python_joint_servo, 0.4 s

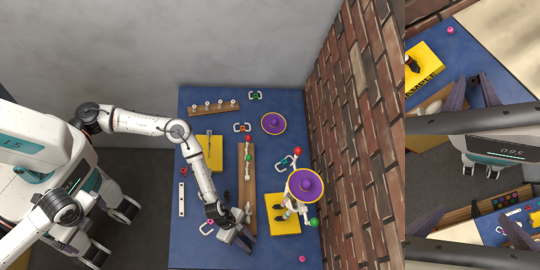R joints 148 23 -99 98 -35 98 -106, 298 -65 408, 0 0 -100, 0 100 0, 128. L joints 92 25 -122 65 66 -35 64, 733 212 32, 64 0 -77, -1 -100 0, 34. Torso joints 319. Base. Camera 682 -97 1474, -21 39 -90, 86 50 1
right.servo_j([2.591, 0.410, -1.734, 1.717, -0.615, 1.702, -1.847])
right.gripper.move(0.128)
left.servo_j([1.609, 0.431, -2.137, 1.141, 1.149, -0.617, 1.109])
left.gripper.move(0.034)
torso.move(0.319)
base.move(0.000, 0.000, 0.000)

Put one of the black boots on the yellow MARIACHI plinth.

left.servo_j([1.606, 0.431, -2.137, 1.141, 1.145, -0.616, 1.112])
left.gripper.move(0.000)
